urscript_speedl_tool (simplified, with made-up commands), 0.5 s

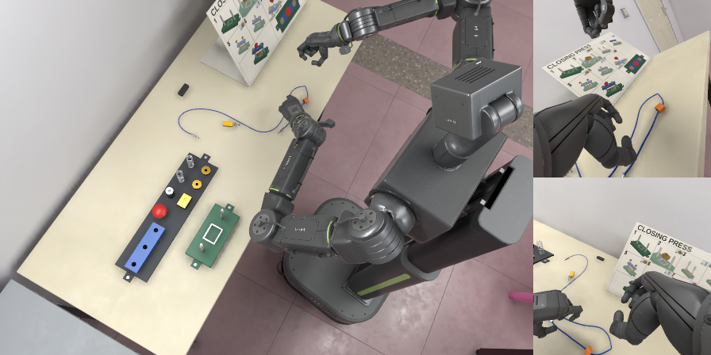R 212 1109 778, -17 94 -30, -87 0 50, 7, tips 14 26 91, 15 53 91, 5 37 62, -8 34 55, -18 33 50. L 180 1248 687, 0 95 30, 41 28 -87, 13, tips 15 -21 90, 15 -58 92, 6 -37 62, -9 -34 56, -18 -33 50. Base. Camera 1292, 7 94 35, 100 -8 0

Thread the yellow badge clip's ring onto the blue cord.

right: speedl(in_tool([0.000, 0.000, 0.000, 0.00, 0.00, 0.00]), a=5)
right: rq_move(234)
right: set_thumb([0.000, 0.000, 0.000])
right: set_index([0.000, 0.000, 0.000])
right: set_middle([0.000, 0.000, 0.000])
right: set_ring([0.000, 0.000, 0.000])
right: set_little([0.000, 0.000, 0.000])
left: speedl(in_tool([-0.163, 0.094, -0.054, -0.37, -0.08, 0.48]), a=5)
left: rq_move(213)
left: set_thumb([0.000, 0.000, 0.000])
left: set_index([0.000, 0.000, 0.000])
left: set_middle([0.000, 0.000, 0.000])
left: set_ring([0.000, 0.000, 0.000])
left: set_little([0.000, 0.000, 0.000])
set_base([0.000, 0.000, 0.000])
